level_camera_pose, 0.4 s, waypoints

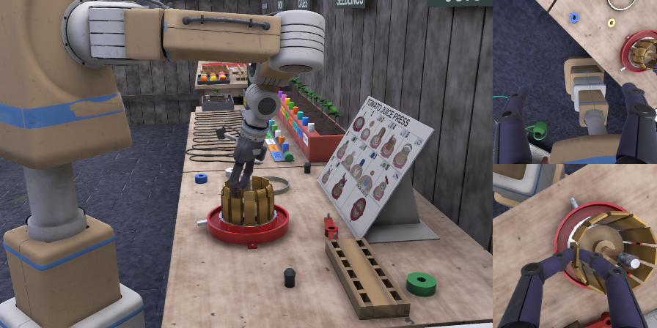R -32 409 1047, -27 95 16, 45 -3 89, 0, tips 0 -7 146, 0 10 147. L -263 112 1335, 0 100 0, 76 0 -65, 126, tips 0 75 146, 0 -74 147. Base. Camera 533, -1 31 95, 100 2 0
R492602512473595516545497589000t500500500i500500500 L434528584500600500576500435126t500500500i500500500 B500500500

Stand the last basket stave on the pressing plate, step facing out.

R492603512473595516545497589004t500496500i500503500
